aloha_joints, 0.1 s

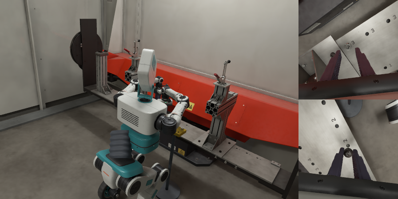R joints 99 -16 -100 53 -76 85 -166, 471 133 95, 0 0 -100, -81 58 0, 24. L joints 95 29 -100 39 98 -89 166, 630 347 95, 0 0 -100, -39 -92 0, 40. Torso joints 43. Base. Camera -952 -945 1043, 68 61 -41, 69 -72 7
[1.664, 0.509, -1.739, 0.677, 1.715, -1.555, 2.905, 0.31, 1.727, -0.279, -1.746, 0.930, -1.321, 1.489, -2.906, 0.18, 0.043, 0.000, 0.000, 0.000]

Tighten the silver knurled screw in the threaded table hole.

[1.655, 0.508, -1.737, 0.672, 1.713, -1.547, 2.902, 0.31, 1.720, -0.282, -1.750, 0.923, -1.324, 1.486, -2.909, 0.11, 0.043, 0.000, 0.000, 0.000]
